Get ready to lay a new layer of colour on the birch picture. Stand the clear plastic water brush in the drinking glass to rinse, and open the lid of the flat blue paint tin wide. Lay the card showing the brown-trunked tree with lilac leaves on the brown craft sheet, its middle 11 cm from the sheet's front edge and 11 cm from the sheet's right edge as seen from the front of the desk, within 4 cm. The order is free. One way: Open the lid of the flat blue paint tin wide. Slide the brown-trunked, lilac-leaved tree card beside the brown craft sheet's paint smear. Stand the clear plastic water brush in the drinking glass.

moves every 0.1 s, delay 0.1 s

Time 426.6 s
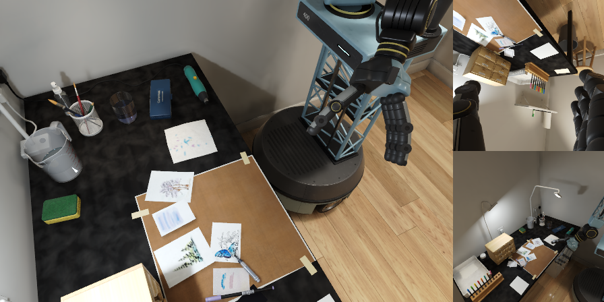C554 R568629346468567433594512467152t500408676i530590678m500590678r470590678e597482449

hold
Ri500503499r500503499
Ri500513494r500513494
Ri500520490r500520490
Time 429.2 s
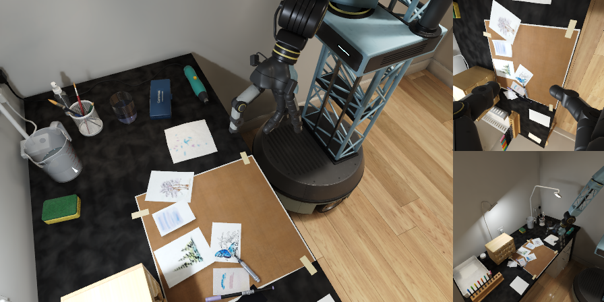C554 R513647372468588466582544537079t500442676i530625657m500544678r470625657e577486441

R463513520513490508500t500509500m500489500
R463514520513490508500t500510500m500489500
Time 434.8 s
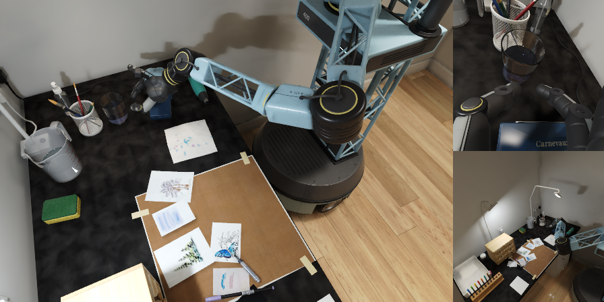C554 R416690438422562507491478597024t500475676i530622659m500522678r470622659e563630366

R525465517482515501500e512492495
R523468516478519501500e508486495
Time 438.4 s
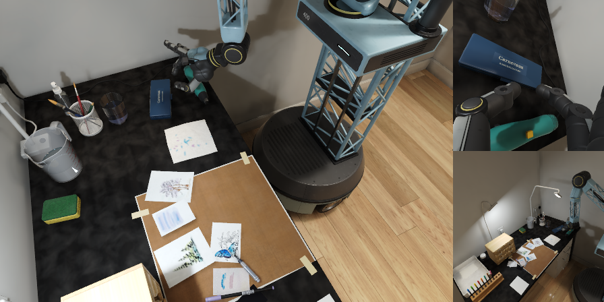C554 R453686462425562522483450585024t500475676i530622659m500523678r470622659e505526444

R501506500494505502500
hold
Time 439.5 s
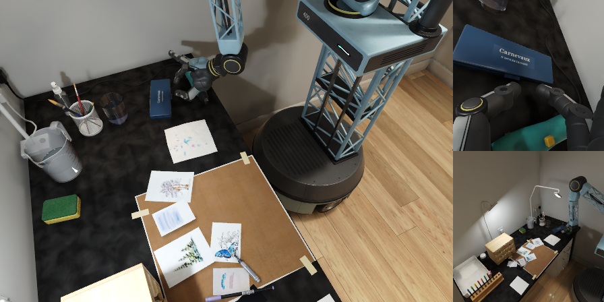C554 R452698463425563521488456589024t500475676i530622659m500523678r470622659e496538446

R497508500
R498506500
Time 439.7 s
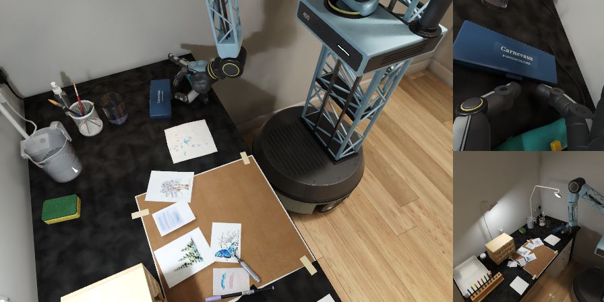C554 R451700463425563521488456589024t500475676i530622659m500523678r470622659e494541445

R499504500
R501503500
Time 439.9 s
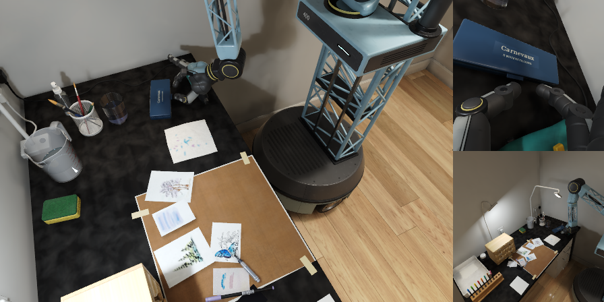C554 R450701463425563521488456589023t500476676i530622659m500523678r470622659e494542445

R501502500500500500500
Rt500498501
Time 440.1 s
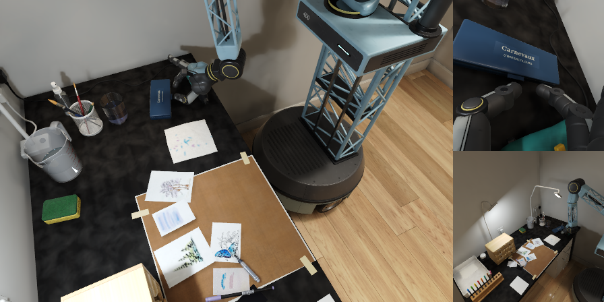C554 R450701463425563521489456589022t500477675i530622659m500523678r470622659e493542445

hold
Rt500497501
hold
R498500501t500496501
R495499500
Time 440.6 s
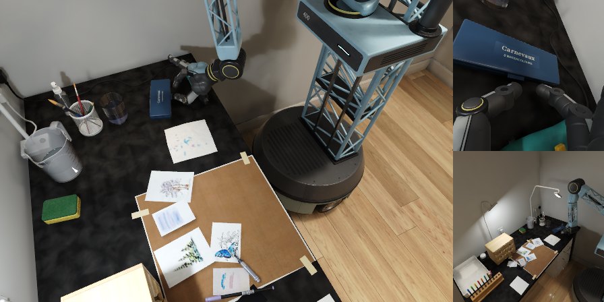C554 R450701463425563521489457589022t500477675i530622659m500523678r470622659e493542445

R494499499t500496501
R495499499
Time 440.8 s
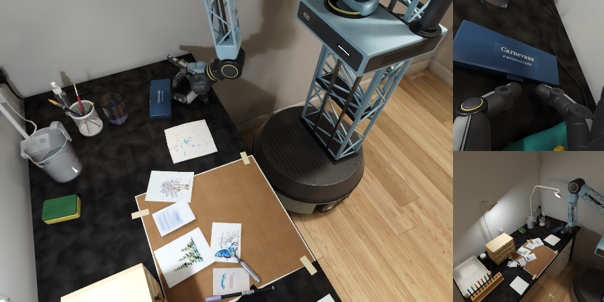C554 R450701463425563521488456589024t500476676i530622659m500523678r470622659e493542445

R497497500
R498495500
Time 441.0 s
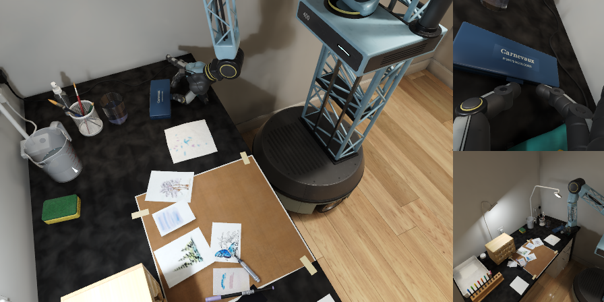C554 R449701463425563521488456589025t500475676i530622659m500523678r470622659e494542445

R498491500
R498488500
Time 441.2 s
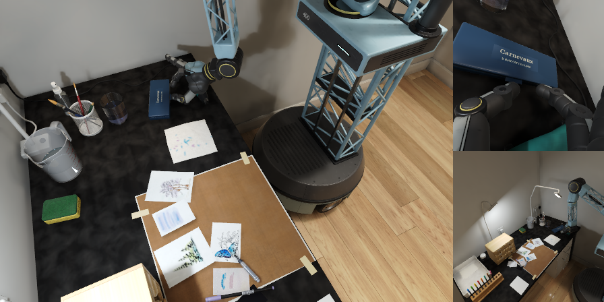C554 R448700463425563521488456589026t500474676i530622659m500523678r470622659e494541446

R496484500t500501500
R495483499
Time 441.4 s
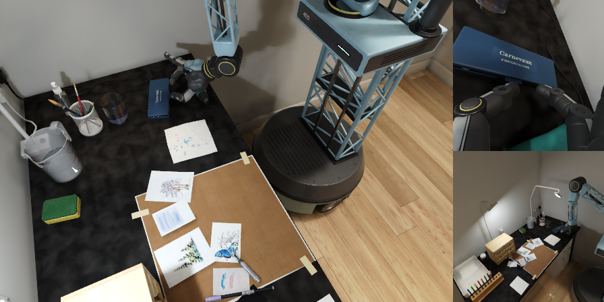C554 R448697463425563521488456589026t500473676i530622659m500523678r470622659e495538446

R497488499
R499496500t500502500
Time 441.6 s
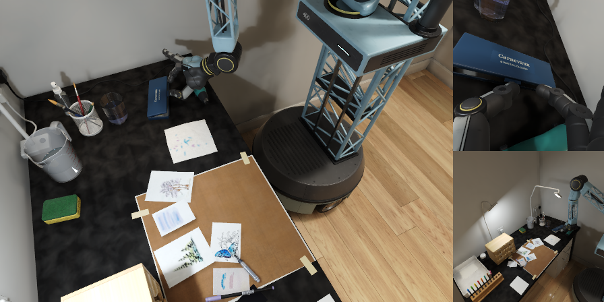C554 R447694463425563521488456589026t500473676i530622659m500523678r470622659e498534447

hold
hold
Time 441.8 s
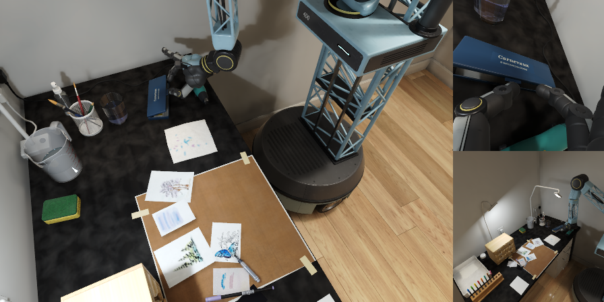C554 R446693462425563521488456589026t500474676i530622659m500523678r470622659e498533447

R495490500t500502499
R488480499500500501500
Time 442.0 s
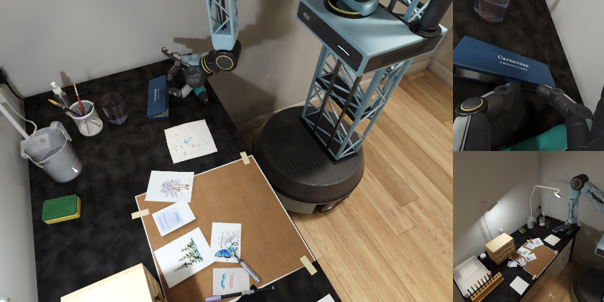C554 R446693462425563521488456589025t500474676i530622659m500523678r470622659e498533447

R483476498
R480478497
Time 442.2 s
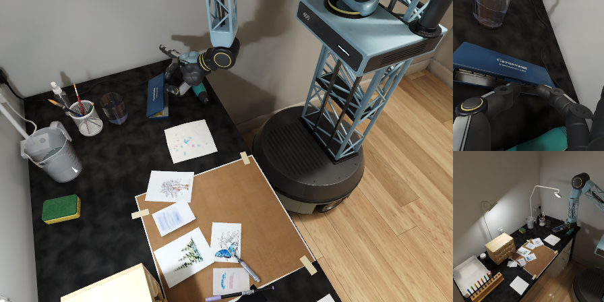C554 R444688462425562521489456589024t500475676i530622659m500523678r470622659e501530448

R476482497
R474485497
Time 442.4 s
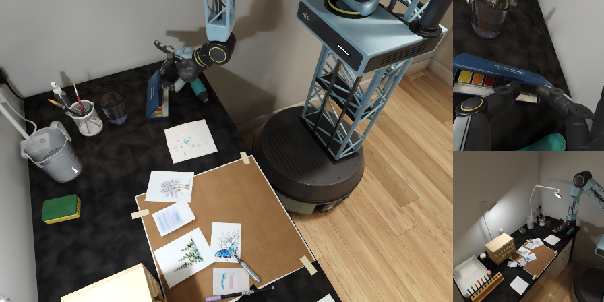C554 R440684462425562521489456589023t500476676i530622659m500523678r470622659e504526449

R471490496
R470495496
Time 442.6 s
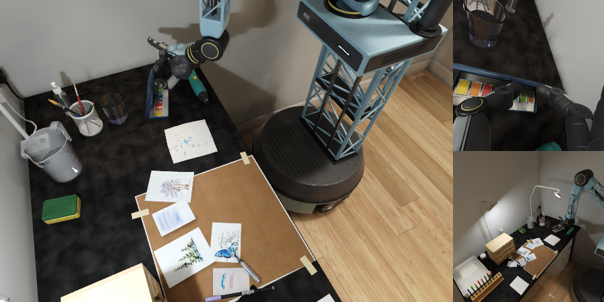C554 R434681461425562521489456589023t500476676i530622659m500523678r470622659e505523450

R470501496t500499500
R471506497
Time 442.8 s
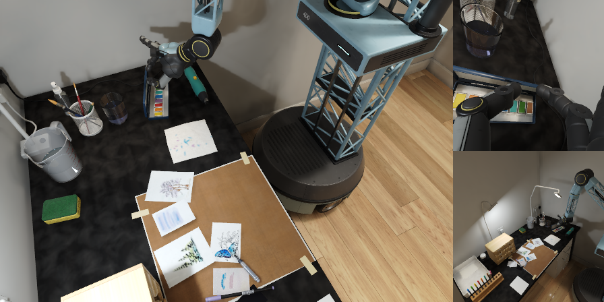C554 R428679460425562521489456589023t500476676i530622659m500523678r470622659e505523450

R472510497
R474514497
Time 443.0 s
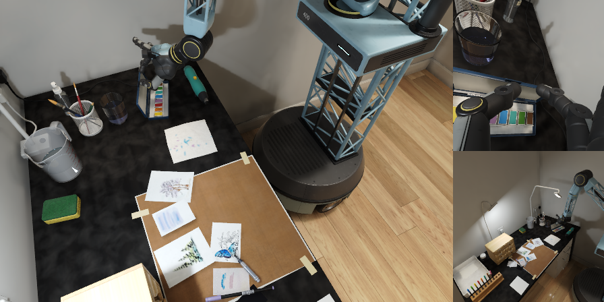C554 R421681459425562521489456589024t500476676i530622659m500523678r470622659e503526450

R479517497
R483518497
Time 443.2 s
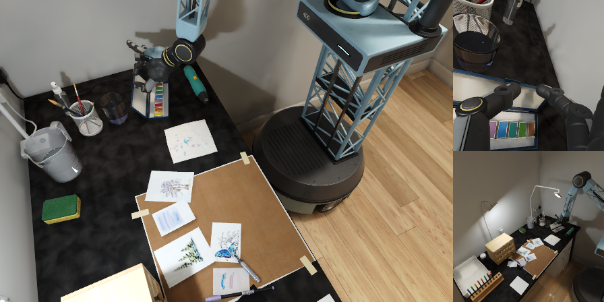C554 R417682459425562521489456589024t500475676i530622659m500523678r470622659e500529449

R487517498
R491516499
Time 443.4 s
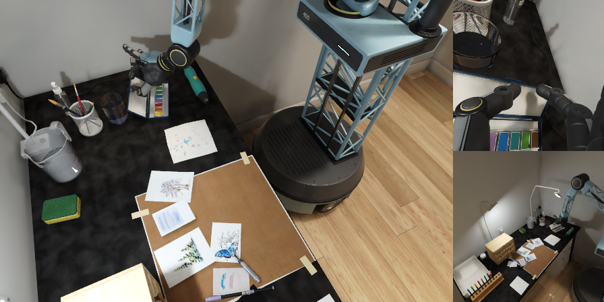C554 R412687458425562521489456589024t500475676i530622659m500523678r470622659e498534449

R495509500
hold
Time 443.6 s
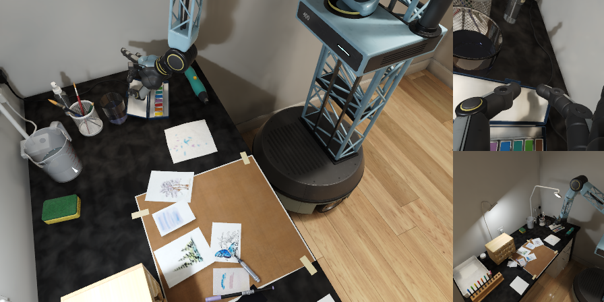C554 R409691458425562521489456589024t500475676i530622659m500523678r470622659e495537448

R500499500
hold
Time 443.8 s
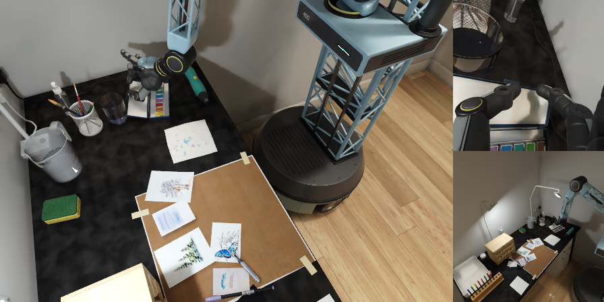C554 R409692458425562521489456589024t500475676i530622659m500523678r470622659e495538448

R500498499
R501487498499499499500
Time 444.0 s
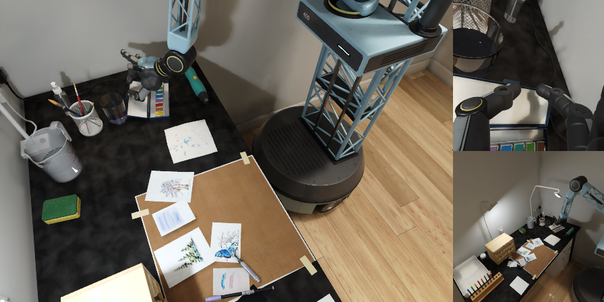C554 R409692458425562521489456589024t500475676i530622659m500523678r470622659e495538448

R503477494498497498500
R511476480495494497500
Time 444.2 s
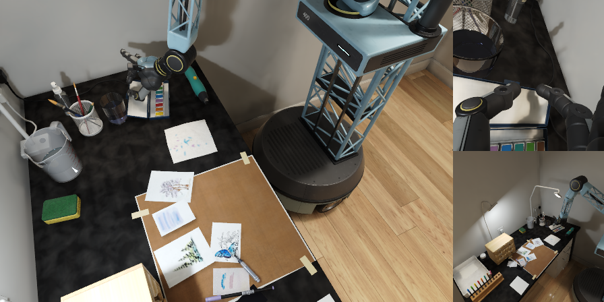C554 R409690457425563520488457589024t500475676i530622659m500523678r470622659e496536449

R518483464494492496500
R521490456493491495500
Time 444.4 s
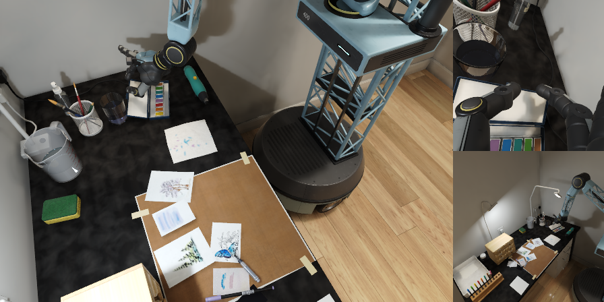C554 R411684454425565515484460590024t500475676i530622659m500523678r470622659e499530451

R523495454493490494500
R522496454493490494500
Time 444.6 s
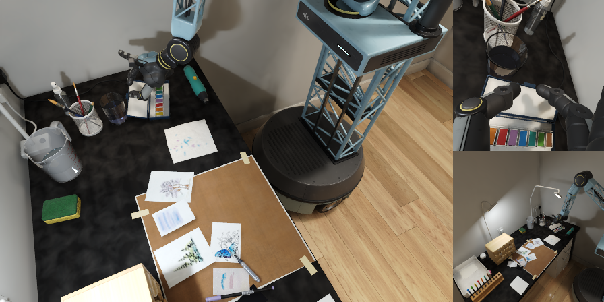C554 R416682444427568507477465591024t500475676i530622659m500523678r470622659e502526452

R522497454492491495500
R522497454492491495500
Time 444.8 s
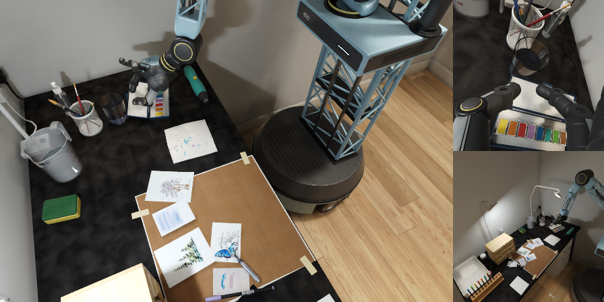C554 R419682437429570501471469590024t500475676i530622659m500523678r470622659e504523453

R522498455493490495500
R522498454493490495500
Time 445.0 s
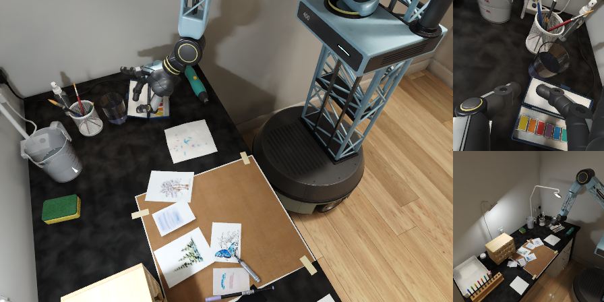C554 R425681424432573491462477590024t500475676i530622659m500523678r470622659e505522454

R523499454492490494500
R522499454492490494500
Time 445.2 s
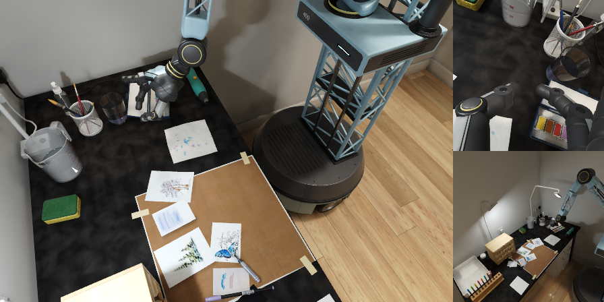C554 R430680414436575482455482588024t500475676i530622659m500523678r470622659e505521455

R522499455492490494500
R522500454492490495500
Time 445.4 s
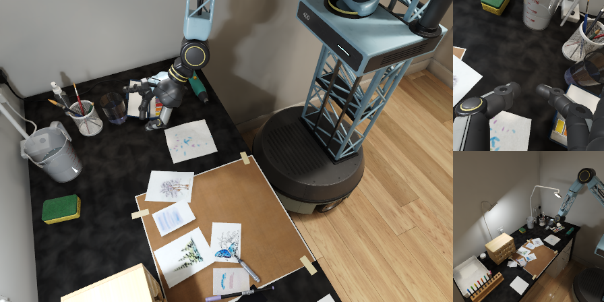C554 R435680404441576474449489585024t500475676i530622659m500523678r470622659e505521457

R521501454492491495500
R521502454492490494500
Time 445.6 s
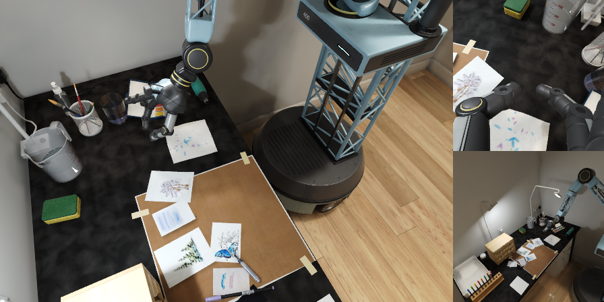C554 R440680394445577466443496582024t500475676i530622659m500523678r470622659e503522459

R521503454492490494500e486516510
R521503454492490494500
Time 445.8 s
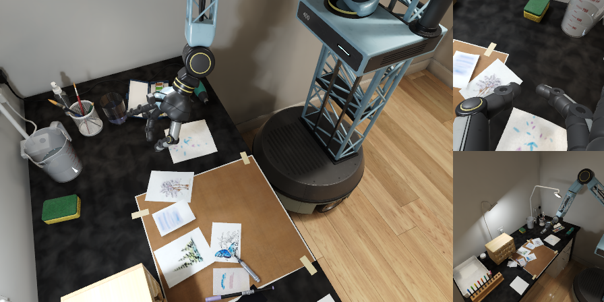C554 R445681384451577458437502578024t500475676i530622659m500523678r470622659e501525460

R522503454492490495500
R521503454491490495500
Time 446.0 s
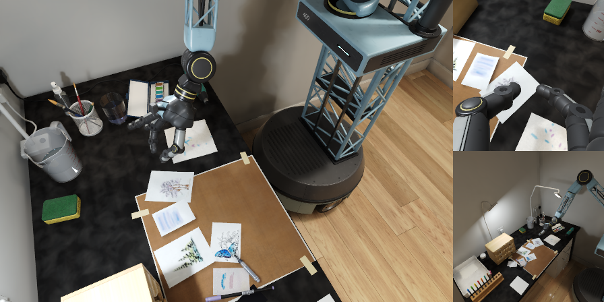C554 R449681373458576451432509573024t500475676i530622659m500523678r470622659e498528461

R522504454491490494500
R521504454492490494500
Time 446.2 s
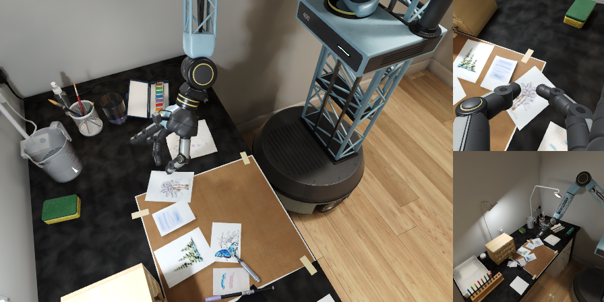C554 R454682363464575444427515567024t500475676i530622659m500523678r470622659e494533463

R521504455492490495500
R517503462493491496500
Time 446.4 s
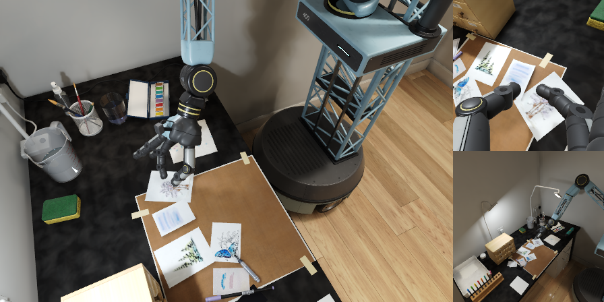C554 R458682356470573439425521562024t500475676i530622659m500523678r470622659e490539464

R513503471494493496500
R508502483
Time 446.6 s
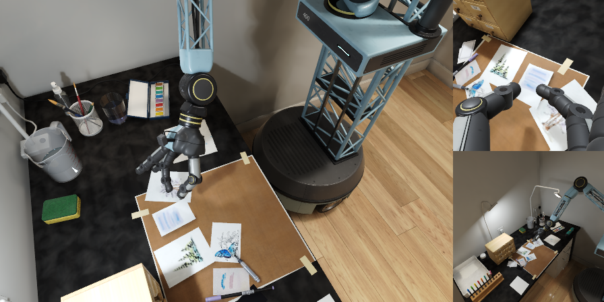C554 R463683345478570433421527554024t500475676i530622659m500523678r470622659e487545465

R502501494498499499500
hold
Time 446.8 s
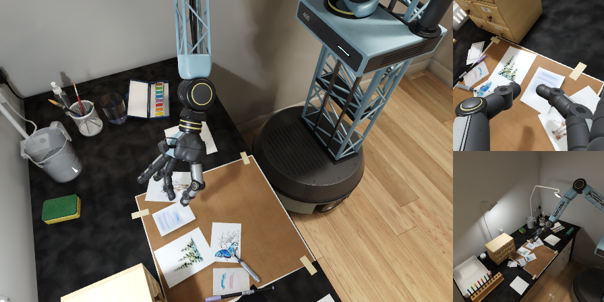C554 R465684340481569430420530551024t500475676i530622659m500523678r470622659e485549465

hold
hold
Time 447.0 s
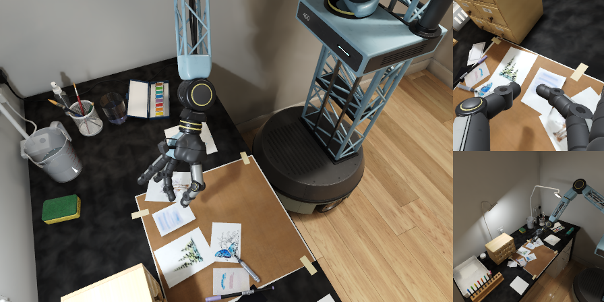C554 R465684340482569430420531551024t500475676i530622659m500523678r470622659e484550466

R500504500
R500509500
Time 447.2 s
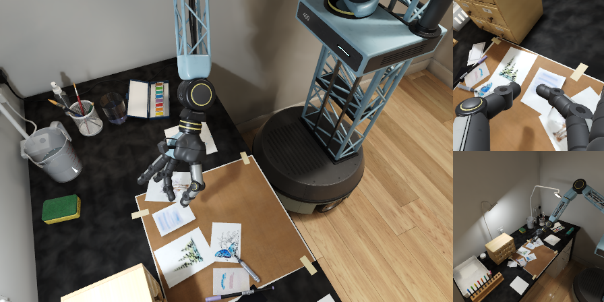C554 R465684340482569430420531551024t500475676i530622659m500523678r470622659e484550466

R500515500
R500518500
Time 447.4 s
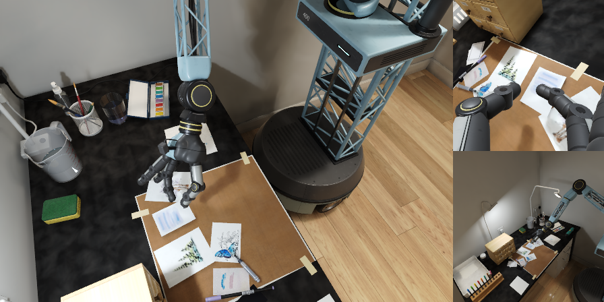C554 R465685340482569430420531551024t500475676i530622659m500523678r470622659e483552466

R499516501
R499512501
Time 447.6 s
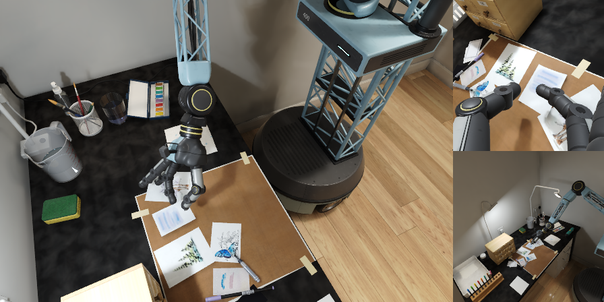C554 R465689340482569430420531551024t500475676i530622659m500523678r470622659e482555465

R500508500
R500506500
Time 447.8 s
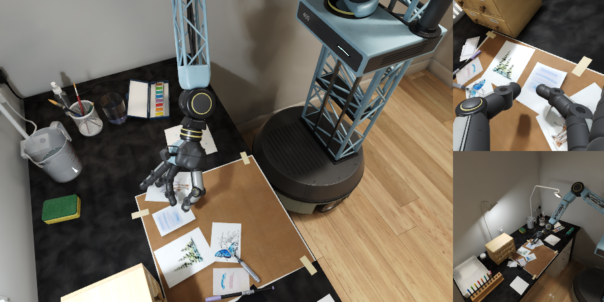C554 R465692340482569430420531551024t500475676i530622659m500523678r470622659e481558465

R500504500
R502502500
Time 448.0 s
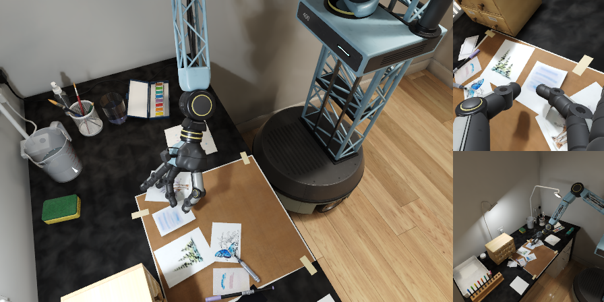C554 R465693340482569430420531551024t500475676i530622659m500523678r470622659e480559465

R512502501r500504496
R523501502r500505495
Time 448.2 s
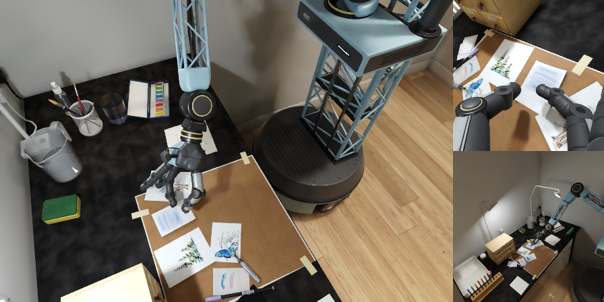C554 R465694340481569430419530551024t500475676i530622659m500523678r470623659e481559464

R534501503499500499500e502496496
R541501504r500503497e503495494
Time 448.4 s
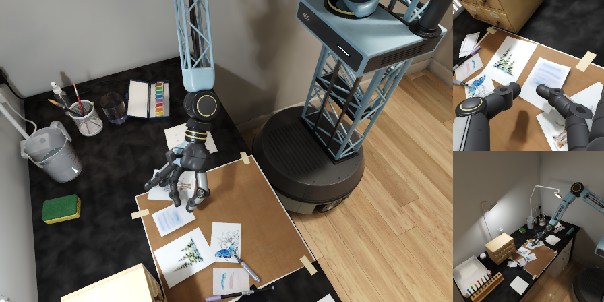C554 R469694341481569430419530551024t500475676i530622659m500523678r470624657e481558464

R545501505e503495493
R546501505e503497492
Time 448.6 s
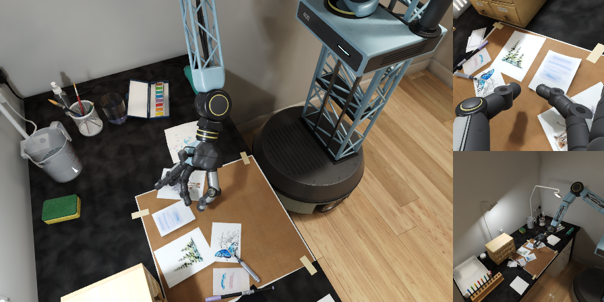C554 R475694341481569430419530551024t500475676i530622659m500523678r470625656e482556462

R545501504499498499500r500503496e502499492
R544501503499496499500r500503496
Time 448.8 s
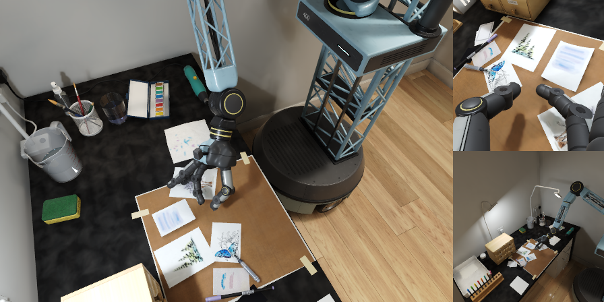C554 R487694343481569430419530551024t500475676i530622659m500523678r470625656e483554459

R544501502499494499500r500503496
R544501500499490498500r500503495
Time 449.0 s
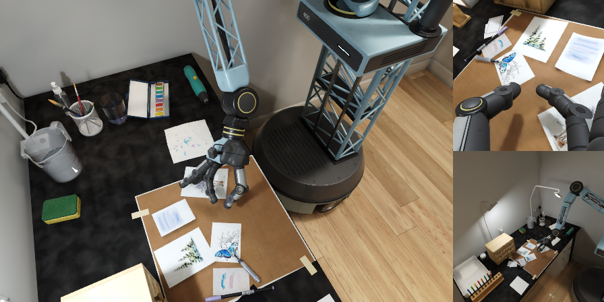C554 R496694343483568429418530549024t500475676i530622659m500523678r470625656e484554457

R542500498500486498500r500504494
R538500497500484498500r500505493
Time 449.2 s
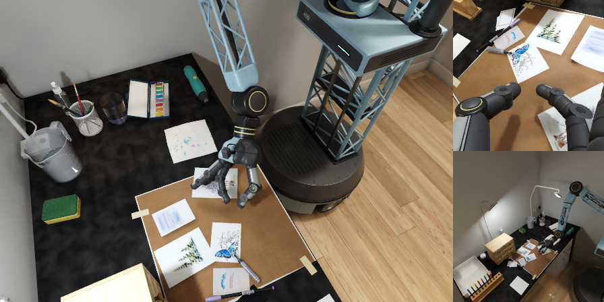C554 R505694343487568428415530543024t500475676i530622659m500523678r470626656e484554456

R535500495499483499500r500506492
R531500496499483499500r500504496
